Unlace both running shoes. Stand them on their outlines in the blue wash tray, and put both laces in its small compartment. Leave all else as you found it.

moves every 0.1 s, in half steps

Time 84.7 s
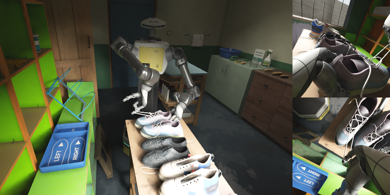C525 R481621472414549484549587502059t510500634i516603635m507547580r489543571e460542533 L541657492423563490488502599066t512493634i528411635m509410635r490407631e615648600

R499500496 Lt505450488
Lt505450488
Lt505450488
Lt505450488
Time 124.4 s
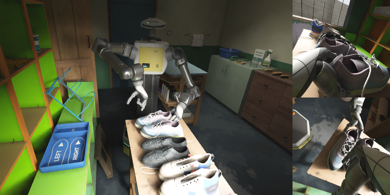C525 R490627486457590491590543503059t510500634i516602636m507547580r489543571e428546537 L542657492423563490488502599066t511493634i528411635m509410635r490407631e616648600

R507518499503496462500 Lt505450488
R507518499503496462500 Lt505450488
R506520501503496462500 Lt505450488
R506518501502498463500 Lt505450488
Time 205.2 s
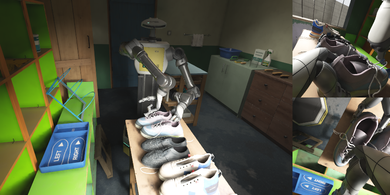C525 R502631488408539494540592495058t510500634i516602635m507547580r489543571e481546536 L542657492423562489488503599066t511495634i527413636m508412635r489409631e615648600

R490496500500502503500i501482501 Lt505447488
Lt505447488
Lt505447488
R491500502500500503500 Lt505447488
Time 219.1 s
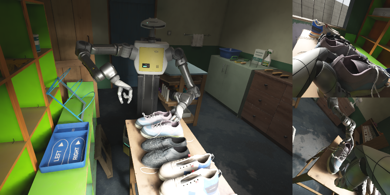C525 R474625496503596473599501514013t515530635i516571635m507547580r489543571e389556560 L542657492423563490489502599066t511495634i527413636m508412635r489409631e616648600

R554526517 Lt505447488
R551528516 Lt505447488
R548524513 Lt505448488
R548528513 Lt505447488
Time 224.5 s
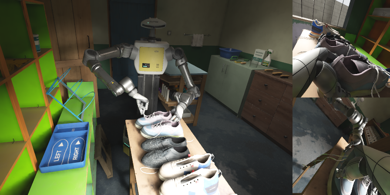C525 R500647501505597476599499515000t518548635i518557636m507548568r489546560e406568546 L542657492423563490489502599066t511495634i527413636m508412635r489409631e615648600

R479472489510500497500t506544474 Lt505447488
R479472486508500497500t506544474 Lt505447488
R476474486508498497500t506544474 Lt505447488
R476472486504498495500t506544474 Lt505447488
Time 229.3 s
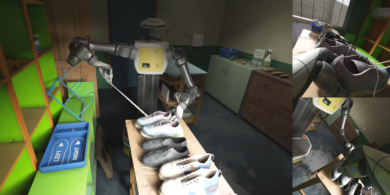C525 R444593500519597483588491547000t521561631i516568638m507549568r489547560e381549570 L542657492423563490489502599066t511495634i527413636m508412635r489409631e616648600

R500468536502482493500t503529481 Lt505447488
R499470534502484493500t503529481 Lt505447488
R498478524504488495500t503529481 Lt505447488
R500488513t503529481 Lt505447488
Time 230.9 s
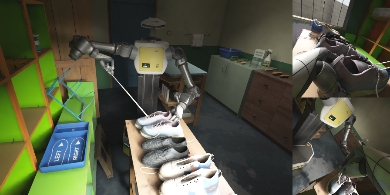C525 R446583511525596488578487561000t521562631i516569638m507549568r489547560e379547573 L542657492423563490489502599066t511495634i527413636m508412635r489409631e616648600

R511458534500486500500t503529481 Lt505447488
R513456533500486500500t503529481 Lt505447488
R513456533500486500500t503529481 Lt505447488
R514456535500484500500t503529481 Lt505447488
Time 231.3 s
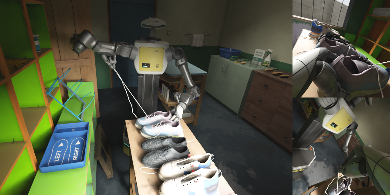C525 R448575517526596489572488568000t521562631i516569638m507549568r489547560e379544575 L542657492423563490489502599066t511495634i527413636m508412635r489409631e616648600

R514458535500484500500t503529481 Lt505447488
R516458533500486500500t503529481 Lt505447488
R516458533500488500500t503529481e506480501 Lt505447488
R516458533500488500500t503529481 Lt505447488
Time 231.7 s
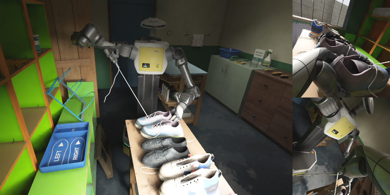C525 R451567524527596491565488575000t521562631i516569638m507549568r489547560e380540575 L542657492423563490489502599066t511495634i527413636m508412635r489409631e616648600

R516458533500488500500t503529481 Lt505447488
R516458531498488501500t503529481 Lt505448488
R519460531498488501500t503529481 Lt505447488
R522458531500490503500t503529481 Lt505447488
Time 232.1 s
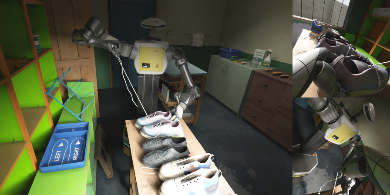C525 R454559531527596492559490580000t521562631i516569638m507549568r489547560e381537576 L542657492423563490489502599066t511495634i527413636m508412635r489409631e616648600

R523456533500490503500t503529481 Lt505447488
R527452535498490501500t503529481 Lt505447488
R530448538497492502500t503529481 Lt505447488
R532446538497494502500t503529481 Lt505447488
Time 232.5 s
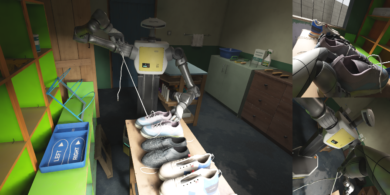C525 R459549538525596491554493584000t521561631i516568638m507549568r489547560e382533575 L542657492423563490489502599066t511495634i527413636m508412635r489409631e616648600

R535446539495494504500t503529481 Lt505447488
R537448537495494504500t503529481 Lt505447488
R538446539495496504500t503529481 Lt505447488
R537444537494498502500t503529480e521466494 Lt505447488
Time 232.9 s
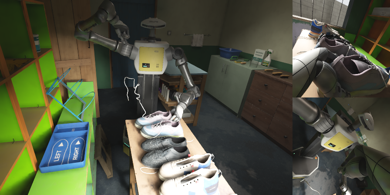C525 R466538545523597488552498586000t521561631i516567638m507549568r489547560e386527574 L542657492423563490489502599066t511495634i527413636m508412635r489409631e616648600

R539448533494498502500t503530480e524464494 Lt505447488
R540450532495498504500t503530480 Lt505447488
R540450532495498504500t498498499i504474492m500500501r500500501 Lt505447488
R541446534495498504500t498498499m500499503r500499503 Lt505447488
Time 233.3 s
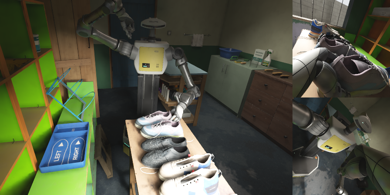C525 R474527552521597485550503586000t520556632i517564638m507549569r489547561e391520573 L542657492423563490489502599066t511495634i527413636m508412635r489409631e616648600

R544440537492500503500t499501498i504475492m500499504r500498504 Lt505447488
R548434536491500505500t504517490i507466485m500500501r500499500 Lt505447488
R551430536491502505500t504519490m500500497r500501497 Lt505447488
R554430537491502505500t503513493i505472489m500500497r500501497 Lt505447488
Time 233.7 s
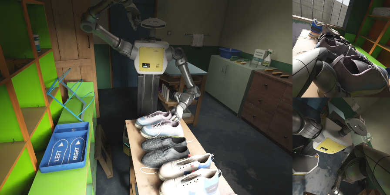C525 R483513559517596479551510586000t519553632i517561637m507548569r489546561e400511571 L542657492423563490489502599066t511495634i527413636m508412635r489409631e616648600

R554430537491504505500t501504497i503481494m500500497r500501497 Lt505447488
R553430535491504505500t499495500i502491498m500501497r500501498 Lt505447488
R550432535491504505500t499496500i501493498m500501499r500501500 Lt505447488
R546438530492504503500i501495499m500500502r500499503 Lt505447488
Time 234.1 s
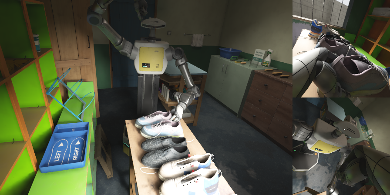C525 R493499566513595472553517583000t518546632i518558636m507549567r489547559e412499571 L542657492423563490489502599066t511495634i527413636m508412635r489409631e616648600

R537452525494502502500t500500499m500499505r500498504 Lt505447488
R525468516494502502500m500499505r500498504 Lt505447487
R512484509t500500499 Lt505447488
Rm500500502r500500502 Lt505447488
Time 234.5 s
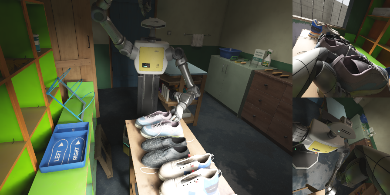C525 R497493569511594469553521582000t518546632i518558636m507548572r489545564e419493572 L542657492423563490489502599066t511495634i527413636m508412635r489409631e616648600

Rr500500501 Lt505447488
Rm500500501 Lt505447488
Lt505447488
Lt505447488
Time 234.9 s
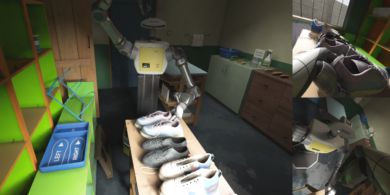C525 R497493569511594469553521582000t518545631i518558636m507548573r489545565e419493572 L542657492423563490489502599066t511495634i527413636m508412635r489409631e616648600

Rt499495501i500501500m500499504r500499503 Lt505447488
R502500499t499492500i501497499m500499506r500499506 Lt505447488
Rt499494500i501495499m500500503r500499503 Lt505447488
Rt503513494i504479491m500501499r500500499 Lt505447488
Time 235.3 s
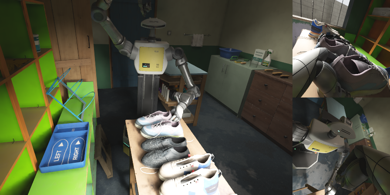C525 R497493569511594469553521582000t517539632i519554635m507547578r489544569e419494572 L542657492423563490489502599066t511495634i527413636m508412635r489409631e616648600

Rt506530485i507466480m500500497 Lt505447488
Rt507533483i508467478m500500497r500500497 Lt505447488
Rt505524488i506475485m500500497r500500497 Lt505447488
Rt503515493i504483491m500500497 Lt505447488
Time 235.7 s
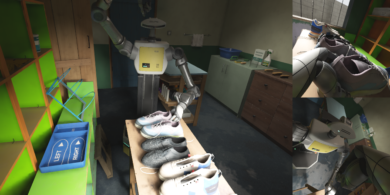C525 R497493569511594469553521582000t518542630i519551634m507547574r489544565e419494572 L542657492423563490489502599066t511495634i527413636m508412635r489409631e616648600

Rt501507497i502492496m500500497r500501497 Lt505447488
Rt500497500i501500500m500500497r500501497 Lt505447488
Rt499494501i500505502m500500497r500501497 Lt505447488
Rt499494501m500501498r500501498 Lt505447488
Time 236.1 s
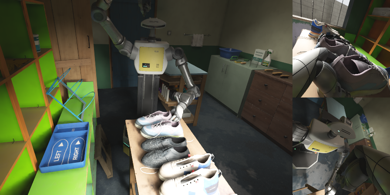C525 R497493569511594469553521582000t517538631i519555635m507547570r489545561e419494572 L542657492423563490489502599066t511495634i527413636m508412635r489409631e616648600

Rm500501500r500501501 Lt505447488
Rt503515495i502483492m500500503r500500503 Lt505447488
Rt506531487i507467481m500500502r500500502 Lt505447488
Rt507535483i508464476m500500499r500500499 Lt505447488
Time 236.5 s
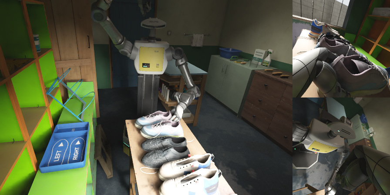C525 R497493569511594469553521582000t517542630i519551634m507548572r489545563e419494572 L542657492423563490489502599066t511495634i527413636m508412635r489409631e616648600

Rt505525488i506475484m500500497r500501497 Lt505447488
Rt503517493i504482491m500500497 Lt505447488
Rt502508497i503490496m500500497r500501497 Lt505447488
Rt500499500i502499500m500501497 Lt505447488
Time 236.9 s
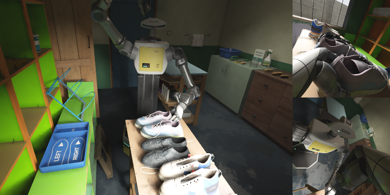C525 R497493569511594469553521582000t518542630i522552635m507548568r489547560e419494572 L542657492423563490489502599066t511495634i527413636m508412635r489409631e616648600

Rt499493501i500504502r500501498 Lt505447488
Rt499493501m500500501r500500501 Lt505447488
Ri498503501m500499504r500499504 Lt505447488
Rt503514495i501483492m500499505r500498505 Lt505447488
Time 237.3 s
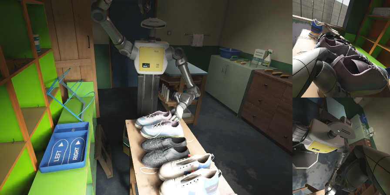C525 R497493569511594469553521582000t516536631i520556636m507548569r489546561e419494572 L542657492423563490489502599066t511495634i527413636m508412635r489409631e616648600

Rt506531487i506468481 Lt505447488
Rt507535483i507465476m500501500r499500500 Lt505447488
R503502500t506526488i504472482m500501497r500501497 Lt505447488
R502516496500502500500t504519491i505482489m500500499r500500499 Lt505447488
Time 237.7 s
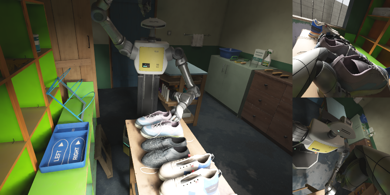C525 R498494569511594469554521582000t518542630i519551634m507549569r489546562e418494572 L542657492423563490489502599066t511495634i527413636m508412635r489409631e616648600

R501534492500506497500t500501499i501504500m500499505r501498505e477514503 Lt505447488
R499556486499510496500t498486502i499521503m500498509r500500507 Lt505447488
R500574480498514494500t497483503i498523504m500499506r500500507 Lt505447488
R499592476498518494500t498486503i498517503m500500506r500499505 Lt505447487
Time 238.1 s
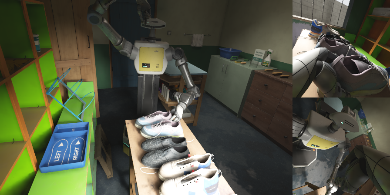C525 R497507565511594467561520577013t515530632i517571637m507547577r489545569e412498572 L542657492423563490489502599066t511495634i527413636m508412635r489409631e616648600

R499602473497520492500t499495502m500500502 Lt505447488
R499608473497522492500t500501501i499501500m500500502 Lt505447488
R499610473497522492500m500500501 Lt505447488
R499610473497522492500 L504514502t505447488
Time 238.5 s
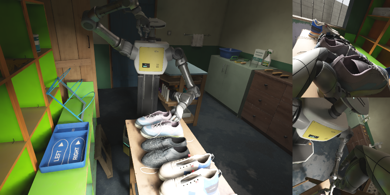C525 R497529559510592463573519566015t515529633i516574637m507547580r489543571e401507573 L542657492423563490489502599066t511495634i527413636m508412635r489409631e616648600

R499610473498522491500t500502501e455540510 Lt505447488
R500610474498522491500 Lt505447488
R500610474497522492500 Lt505447488
R501610472497522492500t500501500 Lt505447488
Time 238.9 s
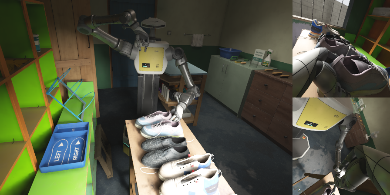C525 R497552553508591460583516553014t515530634i516574637m507547580r489543571e393515574 L542657492423563490489502599066t511495634i527413636m508412635r489409631e616648600

R501610472497522492500t500501500 Lt505447488
R501610469495520491500 Lt505447488
R503608468495520491500 Lt505447488
R503608468495518494500 Lt505447488
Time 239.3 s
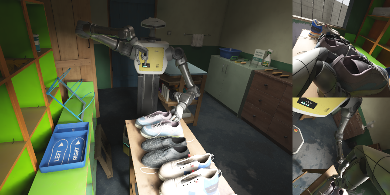C525 R497575546507590456591512539013t515531634i516574637m507547580r489543571e389523573 L542657492423563490489502599066t511495634i527413636m508412635r489409631e616648600

R504608466496518495500e502526480 Lt505447488
R507606464495516494500 Lt505447488
R507604464495514494500 Lt505447488
R506594465496512495500 Lt505447488
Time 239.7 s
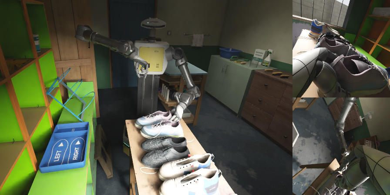C525 R497597539506588453595509529013t515531634i516574637m507547580r489543571e390529568 L542657492423563490489502599066t511495634i527413636m508412635r489409631e616648600

R506582465496510498500 Lt505447488
R507576467496510498500 Lt505447488
R508574468496508498500e521524466 Lt505447488
R509572465496508498500 Lt505447488
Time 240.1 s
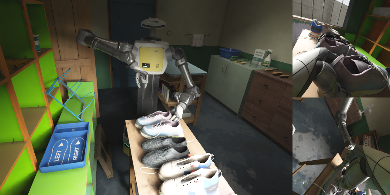C525 R499613532504587451597508523013t515531634i516574637m507547580r489543571e394535561 L542657492423563490489502599066t511495634i527413636m508412635r489409631e616648600

R509570465496508498500 Lt505447488
R509572465496506498500 Lt505447488
R509572463496506498500e523546467 Lt505447488
R509570463496506498500e518554471 Lt505447488
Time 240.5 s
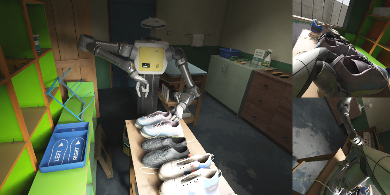C525 R500628524503586449598507518013t515531634i516574637m507547580r489543571e398543554 L542657492423563490489502599066t511495634i527413636m508412635r489409631e616648600

R510570464494506499500e507578477 Lt505447488
R510570464494506499500e504598482 Lt505447488
R509572463496506498500e500606490 Lt505447488e497502502
R508570461496506498500e498606497 Lt505447488
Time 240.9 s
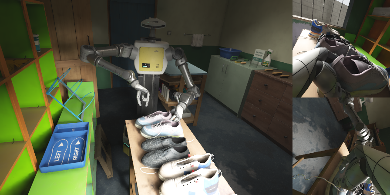C525 R502643517502585448599506514013t515531634i516574637m507547580r489543571e399561550 L542657492423563490489502599066t511495634i527413636m508412635r489409631e616648600

R507568464496506498500t500501500e501602502 Lt505447488
R508556471494504499500e502582503 Lt505447488
R506542478494504499500e505560504 Lt505447488
R503524488e502534503 Lt505447488
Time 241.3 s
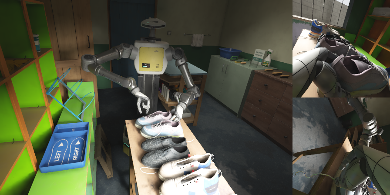C525 R503653511501584445599506511012t516532634i516574637m507547580r489543571e400577551 L542657492423563490489502599066t511495634i527413636m508412635r489409631e616648600

Re500516503 Lt505447488
R503500500500500500500 Lt505447488
R503500500 Lt505447488
Lt505447488
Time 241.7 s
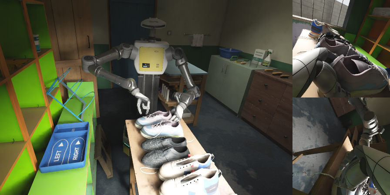C525 R503654511501584445599506511012t516532634i516574637m507547580r489543571e400579551 L542657492423563490489502599066t511495634i527413636m508412635r489409631e616648600

Lt505447488
R502508496 Lt505447488
R500516490 Lt505447488
R499522486 Lt505447488
R501520484 Lt505447488
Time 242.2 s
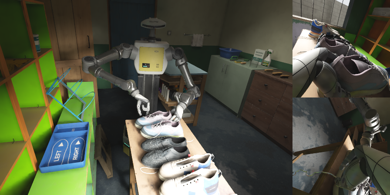C525 R503657509501584445599506511012t516532634i516574637m507547580r489543571e401581551 L542657492423563490489502599066t511495634i527413636m508412635r489409631e616648600

R502520486500502500500 Lt505447488
R501520489 Lt505447488
R499514493 Lt505447488
Lt505447488
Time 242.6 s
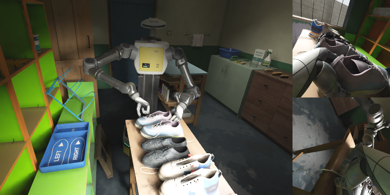C525 R503661507501584446599506510012t516532634i516574637m507547580r489543571e402583550 L542657492423563490489502599066t511495634i527413636m508412635r489409631e616648600

Lt505447488
Lt505447488
Ri500494500 Lt505447488
Rt501504500i501491500 Lt505447488
Ri501490500 Lt505447488
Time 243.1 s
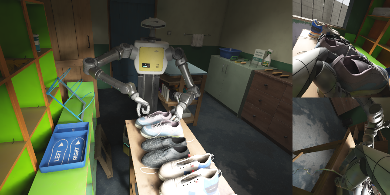C525 R503661507501584445599506510009t516533634i516570638m507547580r489543571e402583550 L542657492423563490489502599066t511495634i527413636m508412635r489409631e616648600

Ri501491499 Lt505447488
Rt501503500i501492499 Lt505447488
Rt501503500i501494499 Lt505447488
Rt501504500i501496499 Lt505447488
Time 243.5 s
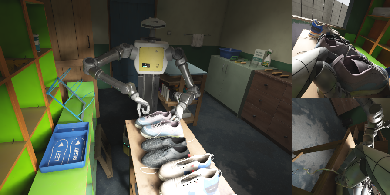C525 R503661507501584445599506510000t516537634i518560637m507547580r489543571e402583550 L542657492423563490489502599066t511495634i527413636m508412635r489409631e616648600

Rt500504500i500497499 Lt505447488
Rt501504500 Lt505447488
Rt500504500i500496499 Lt505447488
Rt501504500 Lt505447488
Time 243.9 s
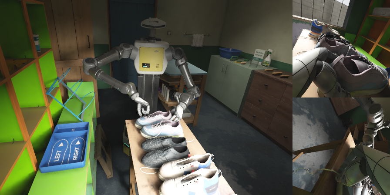C525 R503661507501584445599506510000t517541634i518557636m507547580r489543571e402583550 L542657492423563490489502599066t511495634i527413636m508412635r489409631e616648600

Rt501505500i501495499 Lt505447488
Rt501506500 Lt505447488
Rt501506500 Lt505447488
Rt501508498i501493498 Lt505447488
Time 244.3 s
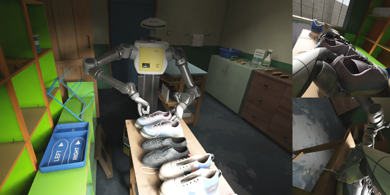C525 R503661507501584445599506510000t517543636i518556636m507547580r489543571e402583550 L542657492423563490489502599066t511495634i527413636m508412635r489409631e616648600

Rt503525489i504476489m500500498r500500498 Lt505447488
Rt505539479i507463478m500500496r500500497 Lt505447488
Rt506543474i509458472r500500497 Lt505447488
R497494502501502502500t506544475m500500497r500500497e502488496 Lt505447488
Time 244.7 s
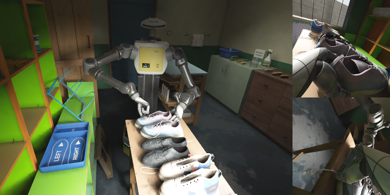C525 R503661507501584445599506510000t517544635i519554635m507547577r489543568e402583550 L542657492423563490489502599066t511495634i527413636m508412635r489409631e616648600

R486486505505504506500t506543475m500500497r500500497 Lt505447488
R478480507509506508500t506543475m500500497r500500497 Lt505447488
R476478508511506507500t506544475m500500497r500500497 Lt505447488
R473478508511508507500t506544475m500500497r500501497 Lt505447488
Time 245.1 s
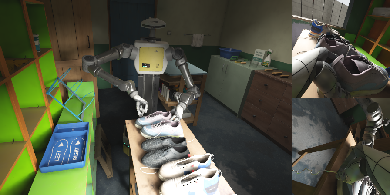C525 R498657508495586450599510507000t517544635i519554635m507547573r489543565e400578551 L542657492423563490489502599066t511495634i527413636m508412635r489409631e616648600

R473476508512508509500t506543475m500500497r500501497 Lt505447488
R473476508512506509500t506543474m500500497 Lt505447488
R473478508509506508500t506543475m500501497r500501498 Lt505447488
R473476508509506508500t506543475 Lt505447488
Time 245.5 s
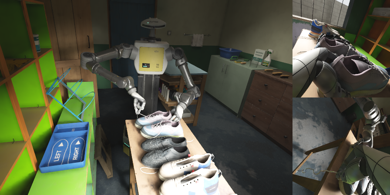C525 R492653510488589456599515503000t517545635i518554635m507547569r489545562e398573552 L542657492423563490489502599066t511495634i527413636m508412635r489409631e616648600

R469474509511508507500t506543475r500501499e486470508 Lt505447488
R468472507509508505500t506543475m500501499r500502499e483468511 Lt505447488
R467470506509506505500t506543475 Lt505447488
R468470507509506505500t506543475 Lt505447488
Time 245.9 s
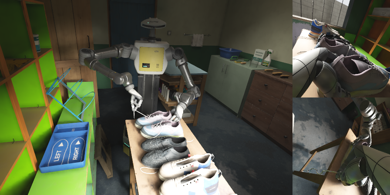C525 R486647511483591463598519499000t518545635i518555635m507549568r489547560e395567554 L542657492423563490489502599066t511495634i527413636m508412635r489409631e616648600

R467470506508506504500t506543475 Lt505447488
R467470506508506504500t506543475 Lt505447488
R463470508508506504500t506543475 Lt505447487
R463468508508506504500t505541476 Lt505447487
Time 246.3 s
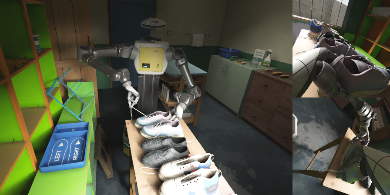C525 R479641512479593469598521496000t518547634i518557636m507549568r489547560e391562557 L541657492422563491491502600066t511495634i527413636m508412635r490409631e616647600

R465468507507504502500t505541476 Lt505447487
R467468506507504502500t505541476 Lt505447487
R467468506505504504500t505541476 Lt505447487
R467466506505504504500t505541476 Lt505447487
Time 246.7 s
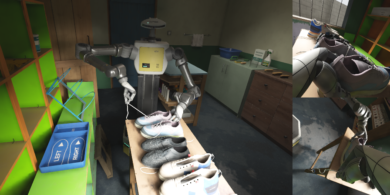C525 R472635513477594474597523495000t518548634i518557636m507549568r489547560e387559562 L541657492422563491491502600066t511495634i527413636m508412635r490409631e616647600

R465466507t505540476 Lt505447487
R463466508504502502500t505540476 Lt505447487
R466466509t505540476 Lt505447487
R471464508503502500500t505540476 Lt505448487
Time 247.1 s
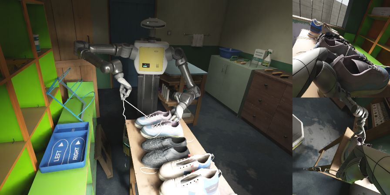C525 R465628515475594476597524494000t518547634i518557636m507549568r489547560e382555567 L541657492423563491490502599066t511495634i527413636m508412635r490409631e616647600

R471464508503502500500t505540476 L505516504t505447487
R469466509t505540476 Lt505447487
R469466509503500500500t505540476 Lt505448487
R469464509t505540476 Lt505448487
